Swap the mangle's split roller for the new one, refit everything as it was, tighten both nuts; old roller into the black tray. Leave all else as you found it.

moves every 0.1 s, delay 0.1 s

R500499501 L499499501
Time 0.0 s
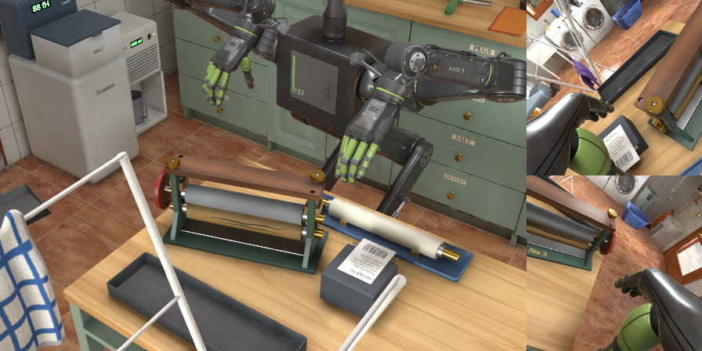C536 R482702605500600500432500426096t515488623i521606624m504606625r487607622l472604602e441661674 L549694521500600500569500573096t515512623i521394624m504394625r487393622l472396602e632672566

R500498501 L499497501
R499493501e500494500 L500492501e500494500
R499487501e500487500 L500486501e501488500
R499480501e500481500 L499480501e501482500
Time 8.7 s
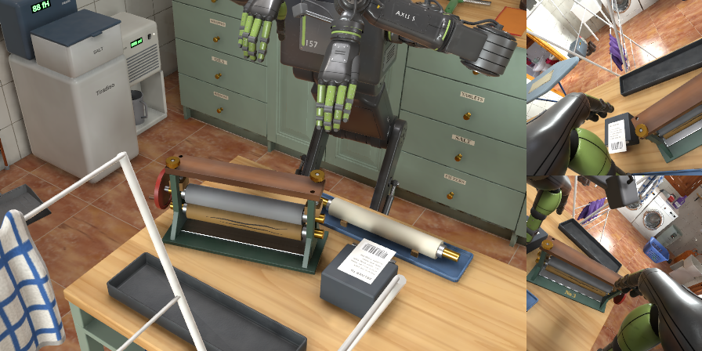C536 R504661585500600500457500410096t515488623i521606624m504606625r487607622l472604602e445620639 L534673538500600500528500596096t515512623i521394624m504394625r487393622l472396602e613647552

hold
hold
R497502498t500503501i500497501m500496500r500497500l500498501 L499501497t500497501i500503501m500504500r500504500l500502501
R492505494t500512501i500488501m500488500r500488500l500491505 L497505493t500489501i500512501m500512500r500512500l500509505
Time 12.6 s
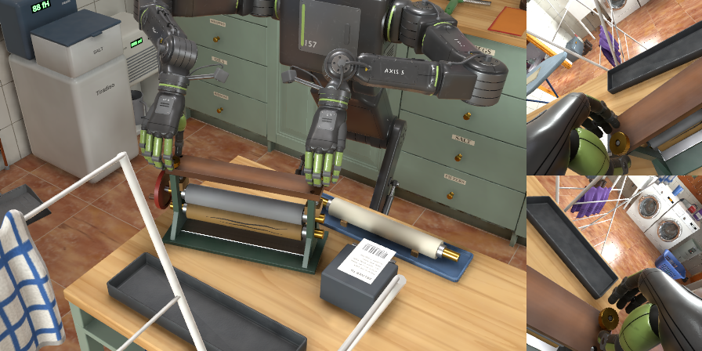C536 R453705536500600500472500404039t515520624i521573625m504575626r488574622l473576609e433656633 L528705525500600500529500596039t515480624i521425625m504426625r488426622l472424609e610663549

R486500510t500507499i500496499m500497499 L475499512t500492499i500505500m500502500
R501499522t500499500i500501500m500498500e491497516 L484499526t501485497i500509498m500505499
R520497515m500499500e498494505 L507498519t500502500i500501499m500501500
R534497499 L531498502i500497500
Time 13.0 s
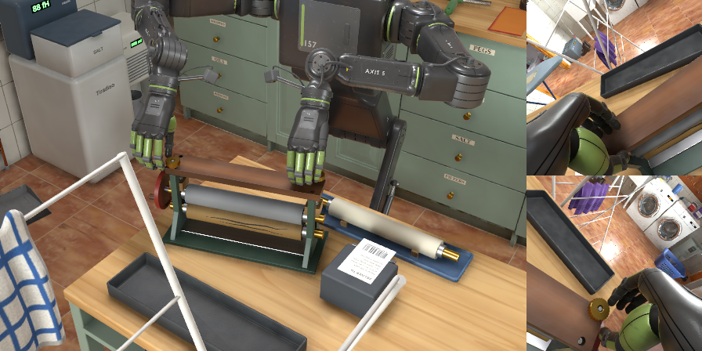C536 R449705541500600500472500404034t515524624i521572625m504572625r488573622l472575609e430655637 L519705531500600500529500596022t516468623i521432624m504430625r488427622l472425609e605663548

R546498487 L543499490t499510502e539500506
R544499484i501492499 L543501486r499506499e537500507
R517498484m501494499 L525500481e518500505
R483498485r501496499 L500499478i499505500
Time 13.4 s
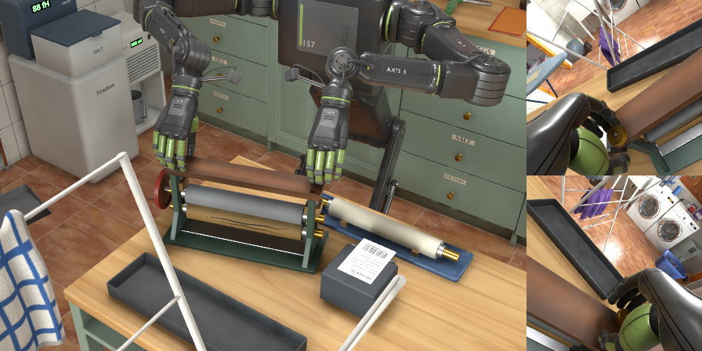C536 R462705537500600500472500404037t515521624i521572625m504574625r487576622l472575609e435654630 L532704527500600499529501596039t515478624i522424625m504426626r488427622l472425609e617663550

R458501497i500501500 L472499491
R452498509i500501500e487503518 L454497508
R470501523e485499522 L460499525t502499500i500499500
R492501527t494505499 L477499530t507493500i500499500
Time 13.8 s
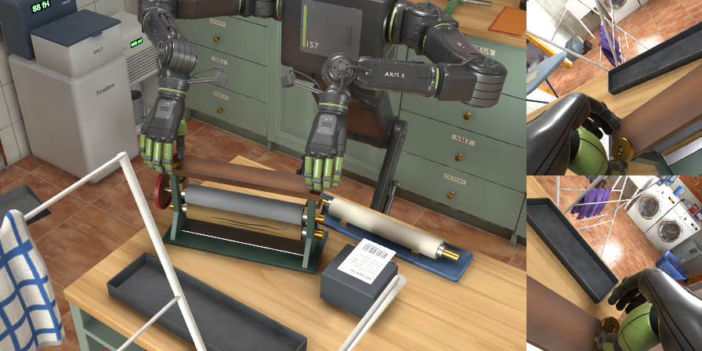C536 R449704536500600500472500404040t518517625i521572625m504572625r488572621l473575609e432656635 L523704525500600500529500596039t512482625i521428625m504428625r487427621l472425609e605662548

R521500515t498503500 L508500518t502498500
R537497498t500501500 L532498501
R545497487 L544498490
R543498485i501492500 L543500487
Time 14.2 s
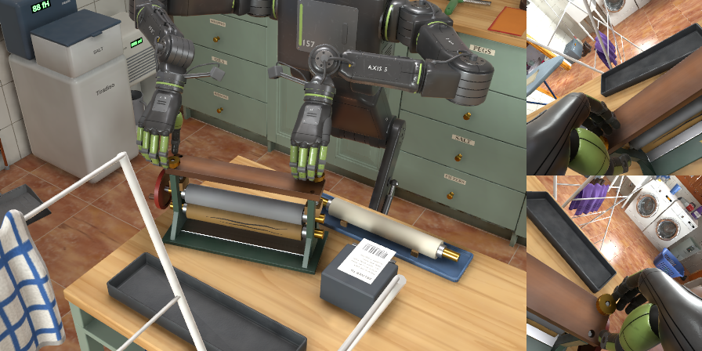C536 R453705540500600499471500404039t515521624i520579626m504572625r488572621l472575609e431656635 L523704531500600499529501596036t516479625i521427625m504428625r488422622l472425609e609663549

R516498485e513499481 L524500482
R483498485i500499500r500497500e506501492 L499499479i499505500
R458500495e496504505 L471499490i500502500
R452501510i500501500 L455500508e459495493
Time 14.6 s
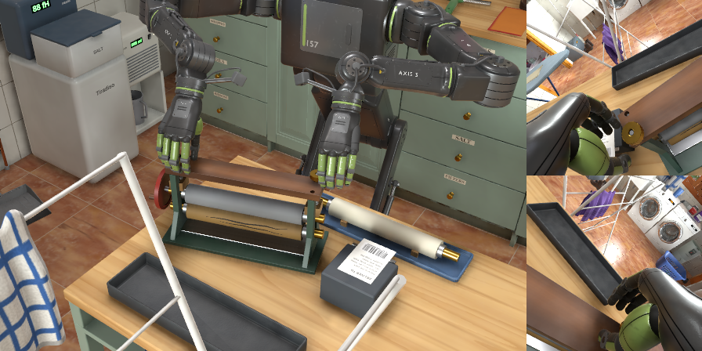C536 R458704533500600500472500404036t515521624i521571625m504572625r488573622l473575609e435656629 L533704522499600500529500596036t516479625i521428626m504428625r487427621l472425609e613664550

R470500523 L460498525
R492500528t493506499 L477498531t506492500i500499500
R521498514 L507498519t501498500
R536497498t499501500e508495486 L533499501
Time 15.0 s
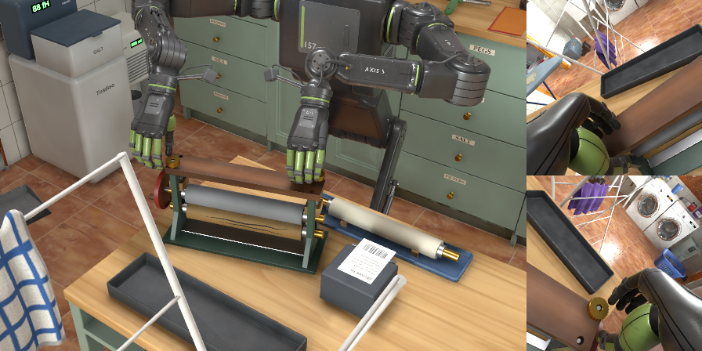C536 R448705541501600500472500404036t515521624i521572626m504572625r487573622l473575609e430657637 L518704531500600500529500596036t515478625i521428626m504428625r487427621l472425609e605662548

R546497487e515493476 L544499489
R544498485i501492499 L543501486
R516499485i501497499 L524501482
R482498485t501500500 L499499479i499504500
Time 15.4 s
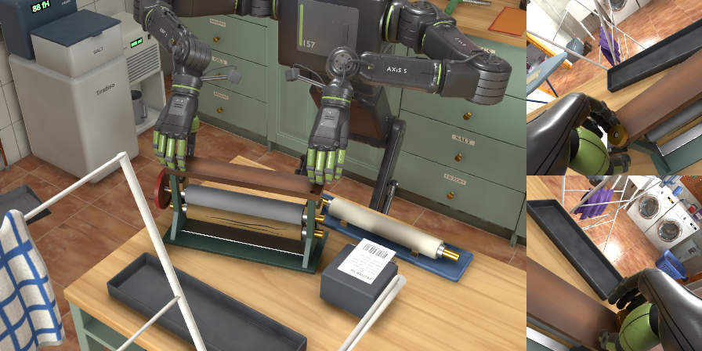C536 R462705537500600500472500404036t514522624i521573626m504573625r487576622l473575609e435654630 L532704527500600499529501596038t515478625i521424626m504427626r487427621l472425609e617662550

R457500496i500501500 L471498491i500501500
R452502510 L455499508
R470500523e485500523 L460499525
R492499527t493505499e487496523 L477498531t506493500
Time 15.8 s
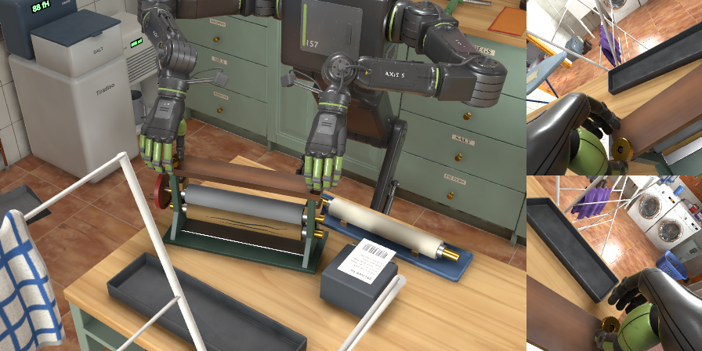C536 R449705536500600500472500404040t519517625i521572625m504572625r487573622l473575609e432657635 L523704525500600500529500596040t513482625i521428626m504428625r487427621l472425609e605663548

R520498515 L507498518
R537498499 L532498501t500499500
R546498487 L544500490e540500506
R544498484i501492500 L544501486
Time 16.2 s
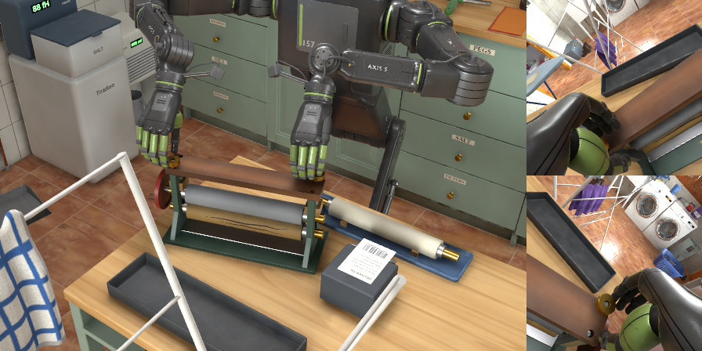C536 R455705540500600499471499404040t515522624i520577626m503576626r487573622l473575609e433655633 L525704530500600499530501596037t515478625i521428626m505425626r488423622l472425609e613663549

R516498484 L525500481
R485499486i500499500 L501499479i499505499
R470500500 L484499494i500501500
R473501514i500501500 L479500512
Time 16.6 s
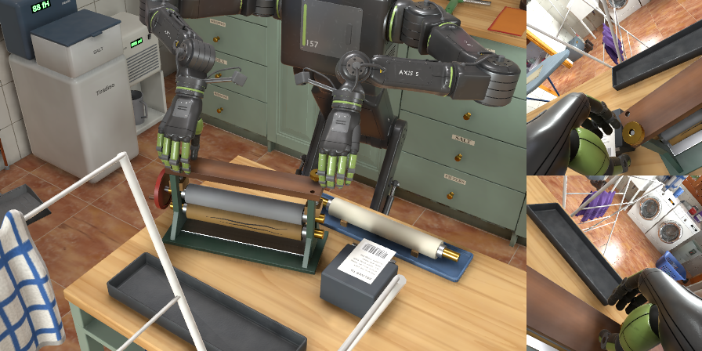C536 R461704533500600500472500404035t515522624i521571626m504572625r487573622l473575609e436656628 L534704523499600500529500596036t515478625i521428626m504428625r487427621l472425609e618663550

R485499514 L487499514
R497498507t500500501e498497504
L503499501
hold
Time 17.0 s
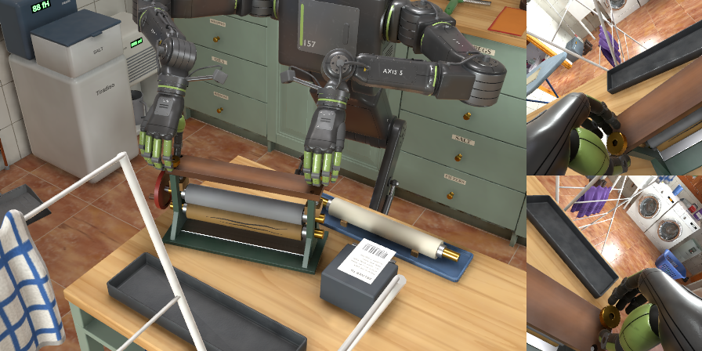C536 R453705537500600500472500404036t514521624i521572626m504572625r487573622l473575609e432656633 L528704526500600500529500596036t515478625i521427626m504428625r487427621l472425609e613663549

R501499500
hold
hold
R499499502 L499499501
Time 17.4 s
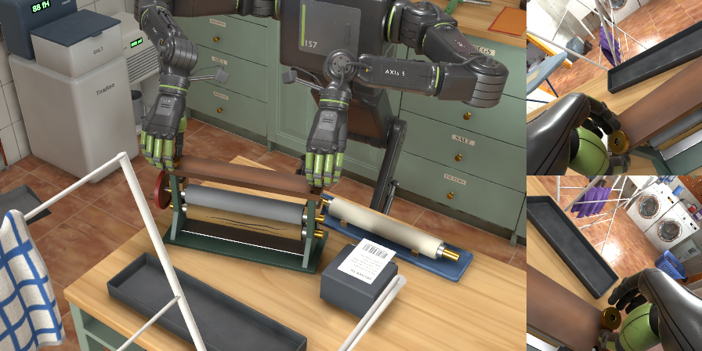C536 R453705537500600500472500404036t514522625i521572626m504572625r487573622l473575609e433656633 L529704526500600500529500596036t515478625i521427626m504428625r487427621l472425609e613663549

L500499501
R500499501
hold
hold
R488499498 L487498498
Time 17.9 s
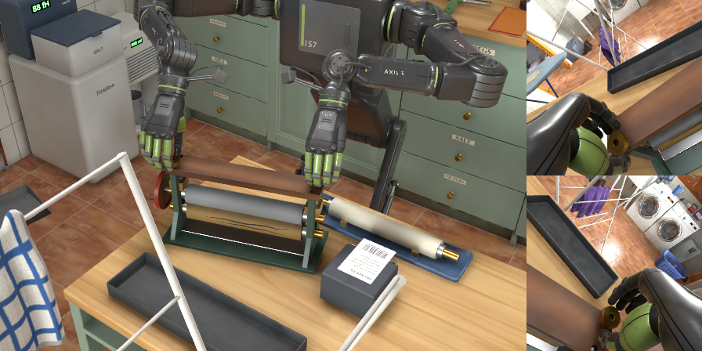C536 R453705537500600500472500404036t514522625i521572626m504572625r487573622l473575609e432656633 L528704526500600500529500596036t515478625i521427626m504428625r487427621l472425609e613663549

R478499497 L475498498e474497496
R485499510 L474498512e475496497
R501498522 L484499525e482495499
R520499516 L508499519e504499501
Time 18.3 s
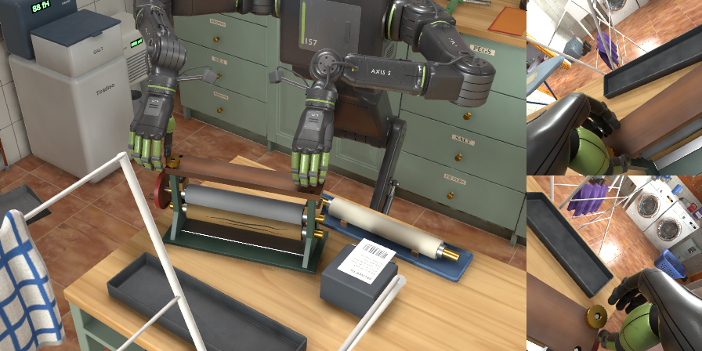C536 R447704537500600500472500404036t514522625i521572626m504572625r487573622l473575609e431656635 L520704526500600500529500596036t515478625i521427626m504428625r487427621l472425609e605662548

R535495499 L531495502
R544498487 L542499490
R544499483i501491499e517495474 L543501486
R517499483 L525501481
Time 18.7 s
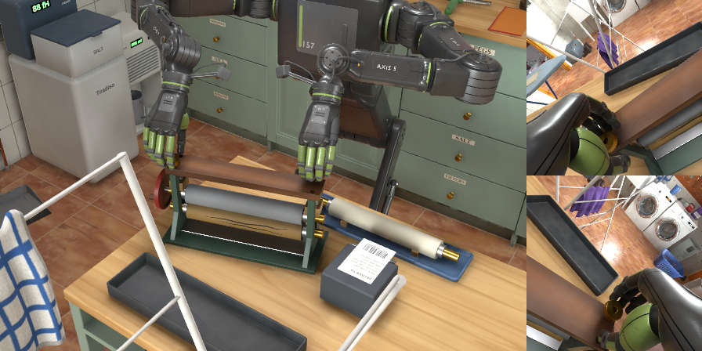C536 R457704539500600500471500404040t514522625i521575626m503578626r487573622l473575609e433656633 L527704529500600499530501596038t515478625i521428626m505423626r487426622l472425609e613662549

R484498485i500499500 L500499478i499504499
R458500497i500501500 L471499490
R452501510 L455499509
R470500523 L460498526
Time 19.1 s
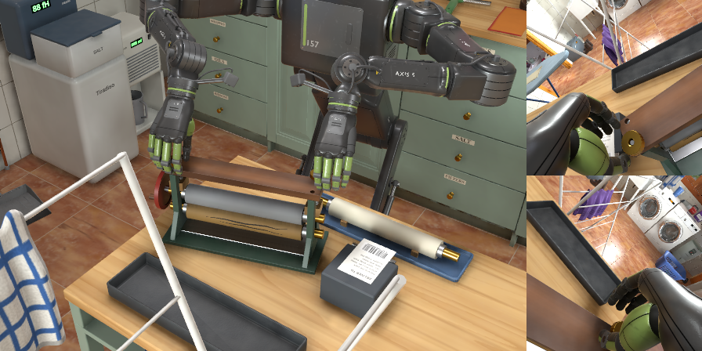C536 R453704534500600500472500404039t519519625i521572625m504572625r487573622l473575609e433657632 L528704522500600500529500596041t507483625i521428625m504428625r487427621l472425609e609663549

R492500527t494506499 L476498531t508493499
R520498514t499502499e498494505 L507499518t502498499
R537497498 L533499500e530500503
R545497487 L544499489e539498506
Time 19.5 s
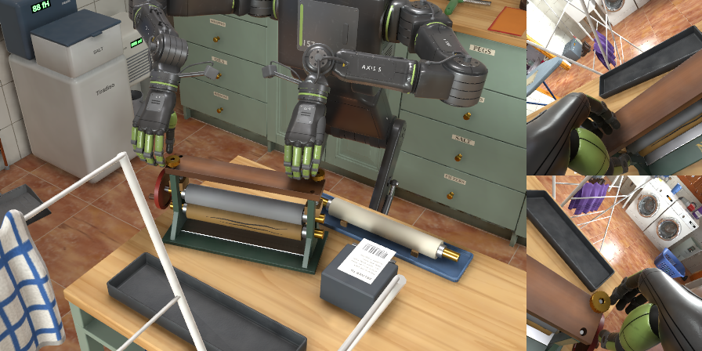C536 R450705541500600500471500404037t515522624i520576626m504572625r487573622l473575609e431655636 L521704531500600499529501596036t515478624i521428625m504428625r488425622l472425609e608663549

R544498484i501493499 L543500486
R516500485i501497500 L524501482
R483497485 L499498479
R457500496 L471499491
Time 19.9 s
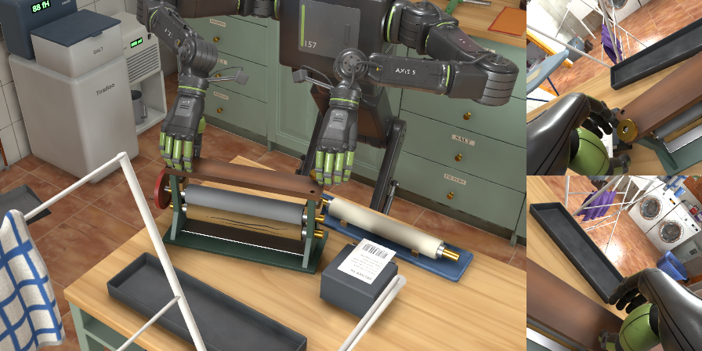C536 R463704535500600500472500404036t515522624i521572625m504572625r487573622l473575609e436655629 L535704525499600500529501596036t515478624i521427625m504428625r487427621l472425609e618663551

R452502510 L456499508
R470501523 L460499525
R492500527t494506500e487497523 L477499531t507493500e478497498
R520498515 L507499519t502498500e506496501
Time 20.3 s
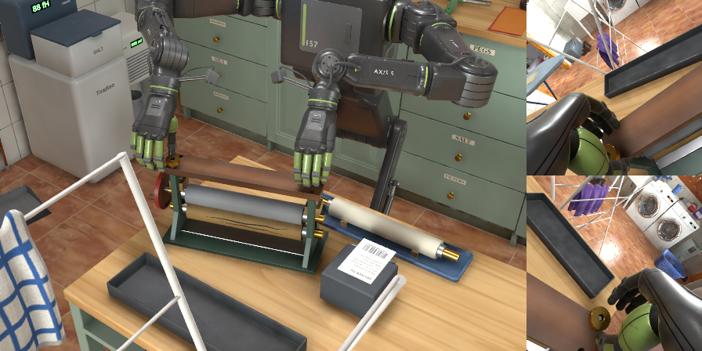C536 R447705539500600500472500404037t515520624i521572626m504572625r487573622l473575609e430656637 L519704528500600500529500596037t515480624i521428625m504428625r487427621l472425609e603662548

R536497499 L533498501t500499500
R545498488t500499500 L544499489t499500500
R544498484t500499500 L543500486
R514499484e512499482 L523500482
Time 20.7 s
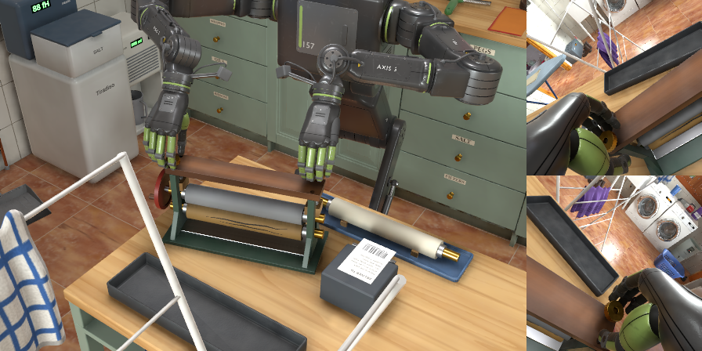C536 R457704539500600499471500404039t515522625i521574626m504577626r487573622l473575609e433656633 L528704529500600499529501596038t515479624i521427625m505423626r487426622l472425609e613662550

R481499485 L497498479
R457500496 L470499491
R452502511 L455500509
R470500524 L461498525
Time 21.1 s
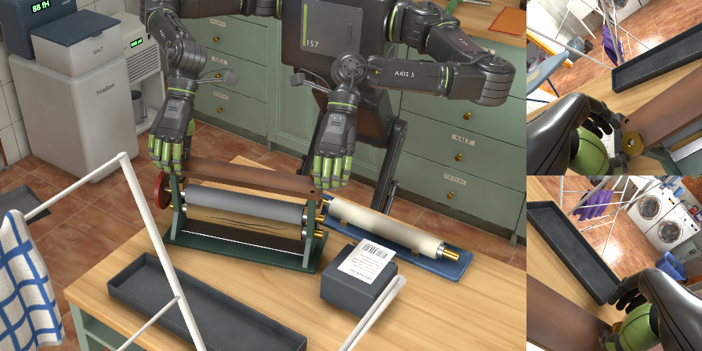C536 R455704533500600500472500404037t515521625i521572626m504572625r487573622l473575609e435656629 L530704522500600500529500596038t513481624i521428625m504428625r487427621l472425609e613663550

R495499526t497506499 L479499530t504494500
R522497514t500502500e498494505 L509499518t501498500e506499500
R537496498t500501500 L533499501e530499503
R544498487 L543499490e539499506
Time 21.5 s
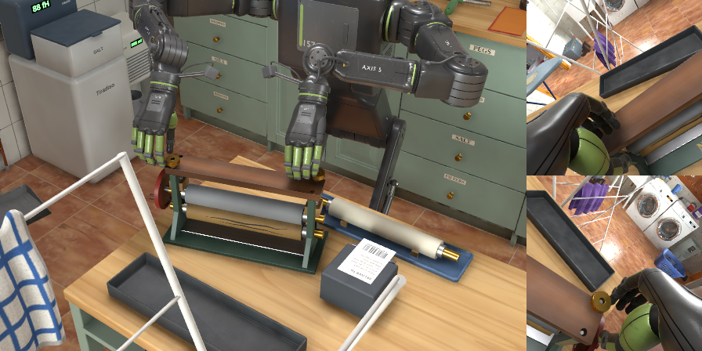C536 R451704541500600499471499404039t515521625i521577626m504572625r487573622l473575609e431655635 L522704531500600499529501596036t515479624i521428625m504428625r488424622l472425609e609662549

R541500486m500499500 L540501487
R512500486m500496499 L522500483
R482497486 L499497480i500503500
R470501499 L484499493
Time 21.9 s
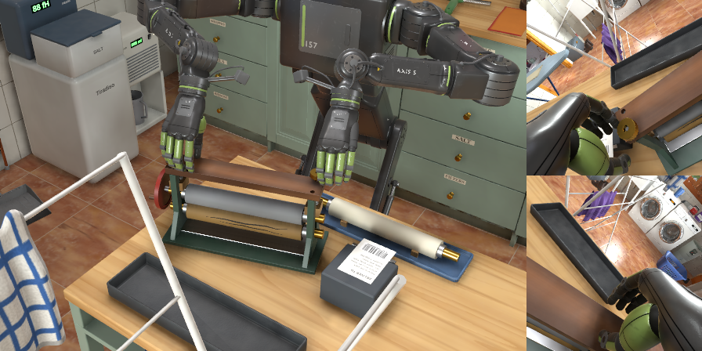C536 R462704534499600500472500404036t515521625i521572626m504572625r487573622l473575609e436656628 L535704524499600500529501596036t515478624i521427625m504428625r487427621l472425609e618663550

R474502513 L479500511
R486499514 L488499514
L498498507
hold
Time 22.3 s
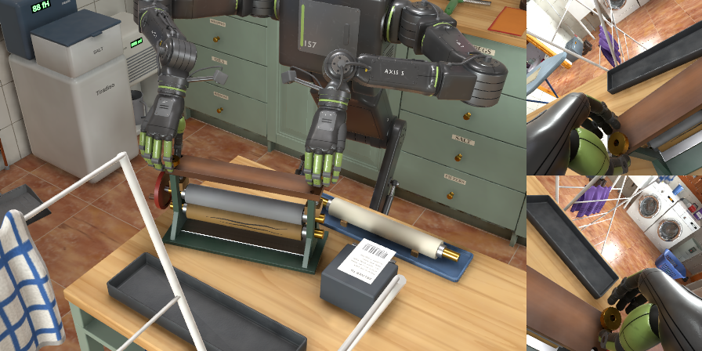C536 R452705537500600500472500404036t515521625i521572626m504572625r487573622l473575609e432657633 L528704526500600500529500596036t515479624i521428625m504428625r487427621l472425609e613663549

hold
hold
hold
R501500502t500504499i500498499r500497500l500497500 L499500503t500497500i500502500m500501500r500503500l500503500
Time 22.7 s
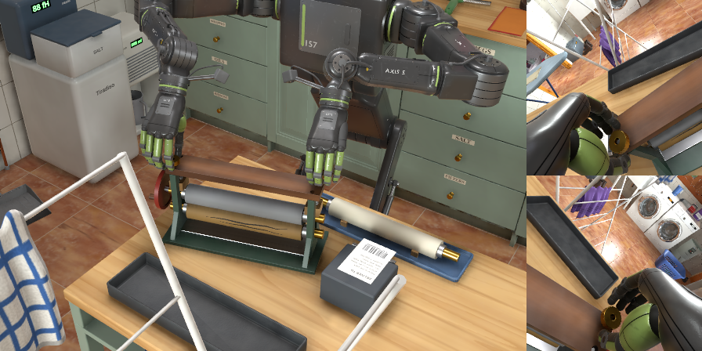C536 R453704537500600500472500404036t515521625i521572626m504572625r487573622l473575609e432657633 L529704526500600500529500596036t515479624i521428625m504428625r487427621l472425609e613663549

R502501503t501511498i499494499m500498500r500494500l500493500 L499501504t501490498i500506499m500503499r500506500l500506500
Rt500510500i500490500m500490500l500490500 Lt500490500i500507500m500511500r500510500l500510500
Rt500504499i500498500m500498500r500496500l500496500 L500500501t500497500r500505500l500505500
R501499501t501511497i500495498m500499499 Lt500503501i499500500m500499500r500503500l500503500
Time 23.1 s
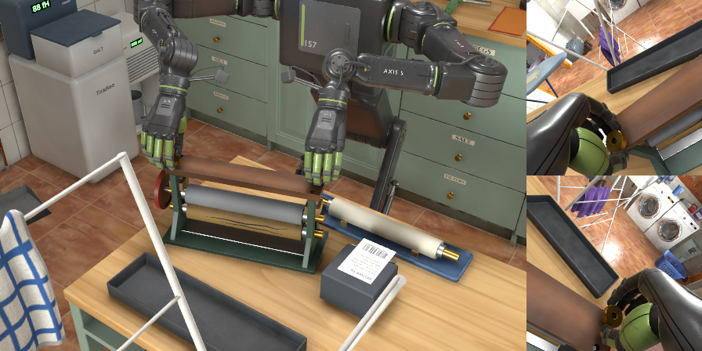C536 R453705537500600500472500404024t515528624i521567626m504567625r487567622l472567609e432657633 L528704526500600500529500596024t515472624i521433626m504433626r487435622l472433609e612663549

Rt503521492i499491496m500498498 Lt500492498i500504499m500499499
Rt503521493i499489497m500496498 Lt501481494i500508497m500502498l500501500
Rt502521493i499487497m500494499r500498500l500498500 Lt501484495
Rr500497500 Lt501490497
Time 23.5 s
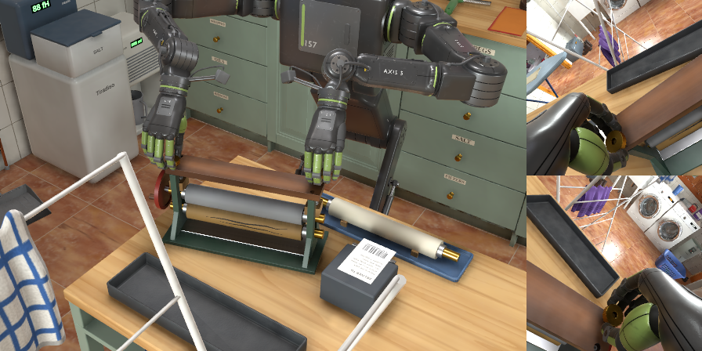C536 R454705538500600500472500404022t515531623i521568625m504568624r487566622l472568609e432657633 L528704526500600500529500596023t515470624i521433625m504432625r487436621l472434609e612663549

R500498500i500485496m501493498l500497500 Lt501489497i499509498m501505498
Rt502521493 L500498500
Lt501486496i499510498m500506498r500502500l500502500
R501497500 L501497501
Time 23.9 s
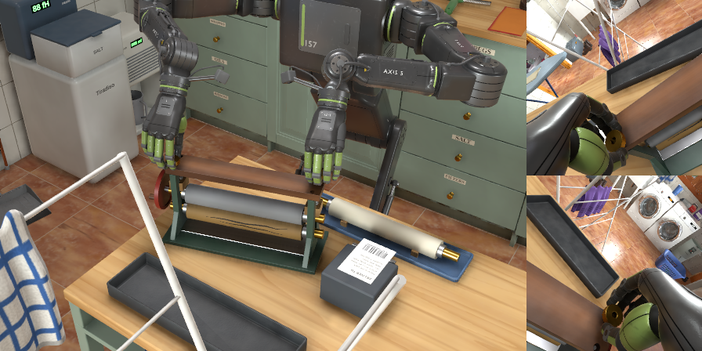C536 R453705537500600500472500404022t515530623i522567625m504567625r487563622l472564609e432657633 L528704526500600500529500596022t515470624i521434625m504433625r487437621l472435609e612663549

R501496500 L501496501
hold
R500496501 L500497501
R500495501e501496499 L500496501
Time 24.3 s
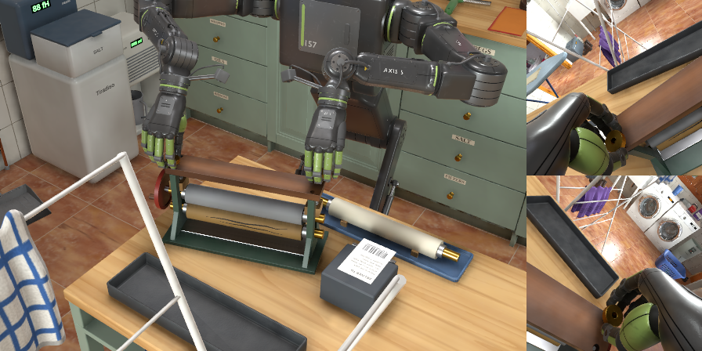C536 R454704537500600500472500404022t515530623i522566625m504567625r487563622l472564609e432657633 L528704526500600500529500596022t515470624i521434625m503433625r487438621l472437609e612663549

R501495501e501495500 L501495501
R501494501t504522492i498487496m500494498 L501494501
R501493501 L501492501
R500491501 L500491501t501483495i499511497m501507498
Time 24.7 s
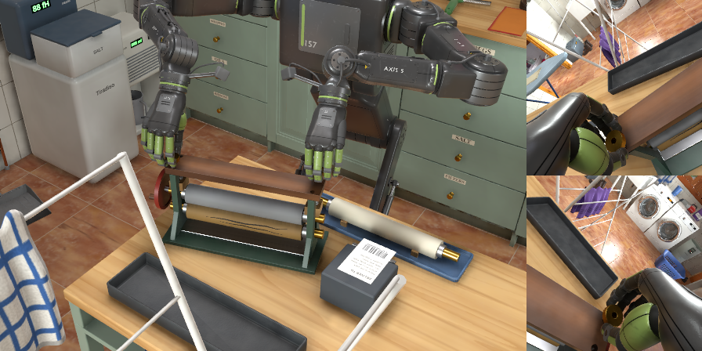C536 R454702537500600500472500404022t515530623i521567625m504567625r487563622l472564609e433655633 L528702526500600500529500596022t516470624i521434625m503433625r487438621l472437609e612662549

R500492501 L500492501t501480494i499512496
Lt502478493i499513496m501508498
hold
R501498501 Li500514496
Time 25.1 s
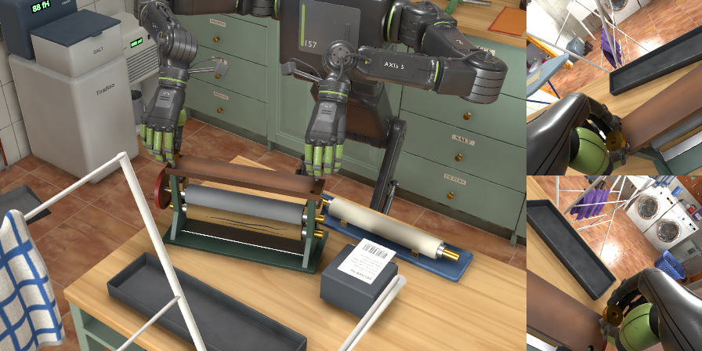C536 R453700537500600500472500404022t516531623i521567625m504567625r487563622l472564609e433654633 L528700526500600500529500596021t516470624i521435625m504433625r487438621l472437609e612661549

hold
hold
L501498502
R501499502
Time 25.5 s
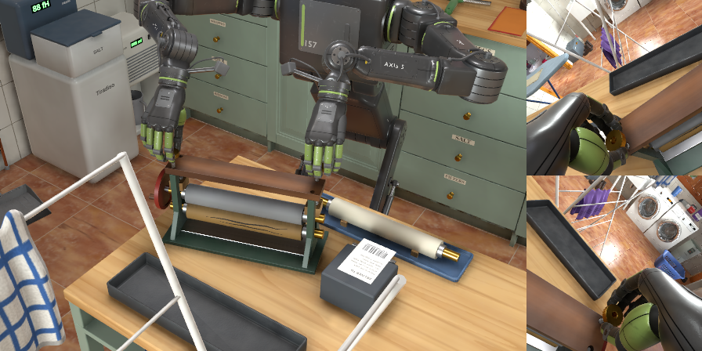C536 R454700537500600500472500404022t516531623i521567625m504567625r487563622l472564609e433654633 L528700526500600500529500596021t516469624i522435625m504433626r487438621l472437609e612661549

hold
hold
hold
R502494502 L501495500
R504489505t502521493 L503491498
